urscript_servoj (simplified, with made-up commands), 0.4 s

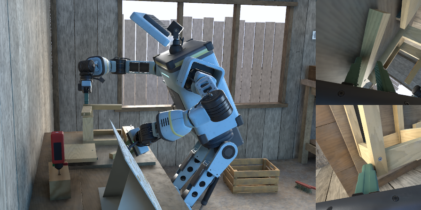R joints 114 33 -84 88 -82 78 59, 562 -103 971, 3 33 -94, 6 94 33, 0. L joints 44 85 -52 120 132 -28 20, 387 273 846, 29 -77 -56, 36 -46 81, 29. Torso joints 415. Base. Camera 614 1930 1405, -21 -96 -21, -98 21 2
right: servoj([1.9880, 0.5706, -1.4644, 1.5389, -1.4298, 1.3656, 1.0214])
right: rq_move(255)
left: servoj([0.7701, 1.4863, -0.8995, 2.0994, 2.3082, -0.4929, 0.3433])
left: rq_move(188)
set_torso([0.415])
set_base([0.000, 0.000, 0.0000])

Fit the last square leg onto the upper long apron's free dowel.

right: servoj([1.9877, 0.5693, -1.4648, 1.5372, -1.4299, 1.3654, 1.0208])
right: rq_move(254)
left: servoj([0.8841, 1.5143, -0.8522, 2.2301, 1.9011, -0.6912, 0.9313])
left: rq_move(153)
set_base([0.000, 0.000, -0.0001])
